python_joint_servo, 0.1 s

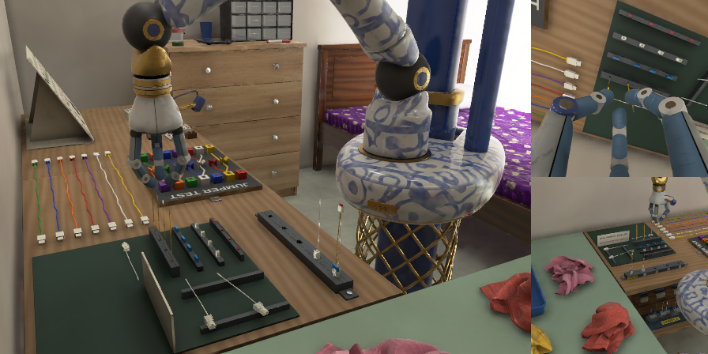R joints 25 39 -6 82 0 61 -77, 516 -271 133, -5 -4 -100, 68 73 -6, 17, tips 0 -17 147, 14 8 146, -15 8 147. Torso joints 480. Camera 1073 298 430, -79 -50 -36, -54 84 1
arm.servo_j([0.444, 0.677, -0.098, 1.425, 0.003, 1.067, -1.347])
arm.gripper.move(0.017)
arm.move_thumb(0.000, -0.017, 0.147)
arm.move_index(0.014, 0.008, 0.146)
arm.move_middle(-0.015, 0.008, 0.147)
torso.move(0.480)

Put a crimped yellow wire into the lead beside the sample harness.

arm.servo_j([0.528, 0.696, -0.048, 1.378, 0.030, 1.075, -1.579])
arm.gripper.move(0.018)
